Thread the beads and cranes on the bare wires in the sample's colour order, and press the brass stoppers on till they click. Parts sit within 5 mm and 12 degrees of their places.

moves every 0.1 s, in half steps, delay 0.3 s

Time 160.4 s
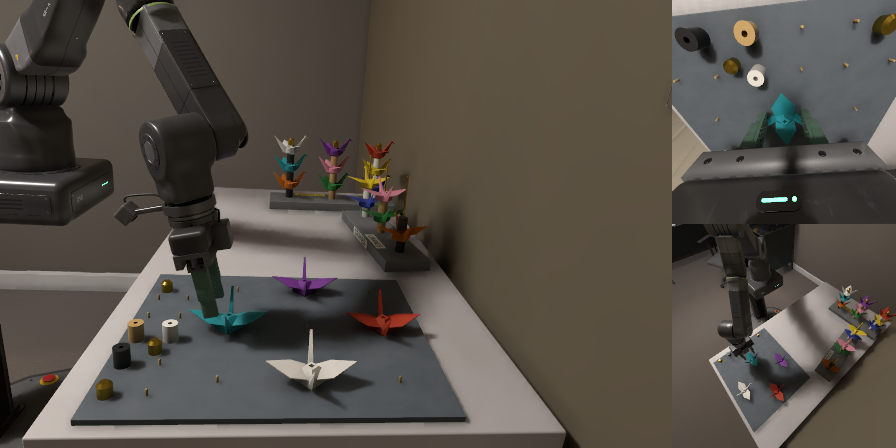C517 R462583405520598502491500600048e418447445

R498506502
R498502500
hold
R498498502
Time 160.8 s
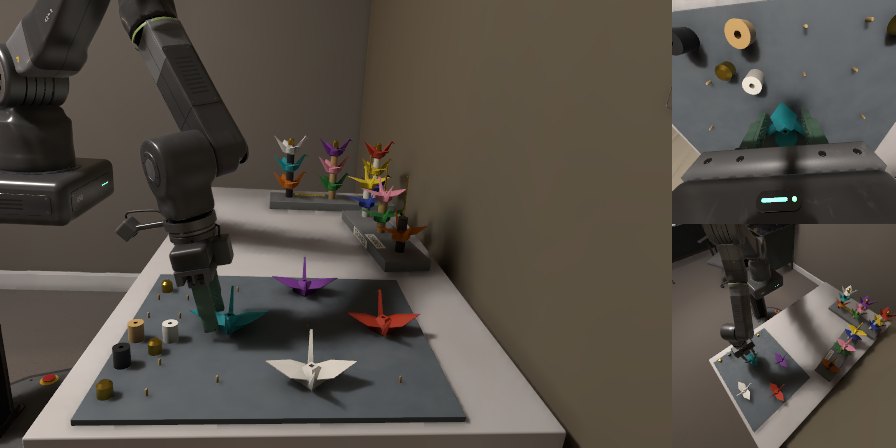C517 R462588404521598501491500600048e420451444

R498498502502500500487
hold
hold
R498496502
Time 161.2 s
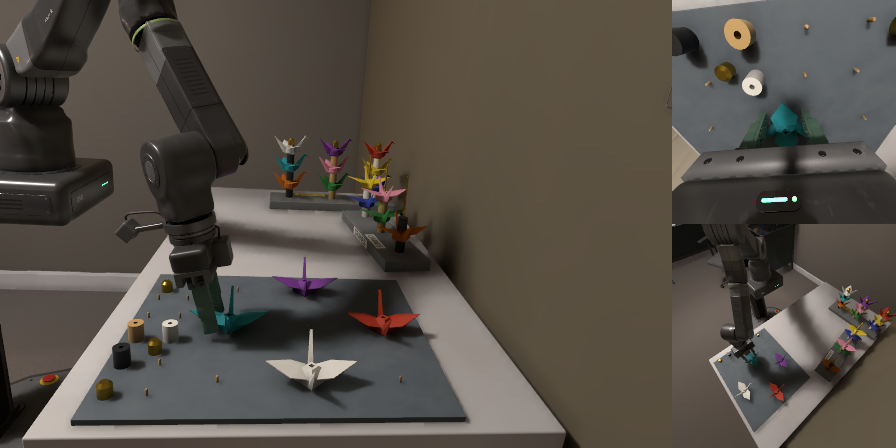C517 R462588405521598502491500600048e421451444

hold
hold
hold
hold
